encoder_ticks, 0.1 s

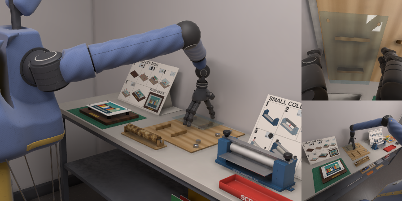R joints 107 28 -126 77 -66 21 -38, 924 -273 39, 0 0 -100, -100 6 0, 152, tips 0 -97 174, 15 95 175, -15 95 176. Torso joints 694. Camera -678 -1639 766, 64 71 -29, 74 -67 1
3265,2369,614,2922,1297,2282,1613,152,0,-97,174,15,95,175,-15,95,176,694

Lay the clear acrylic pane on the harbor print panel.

3262,2369,614,2923,1300,2275,1615,152,0,-96,174,15,95,175,-15,95,175,694
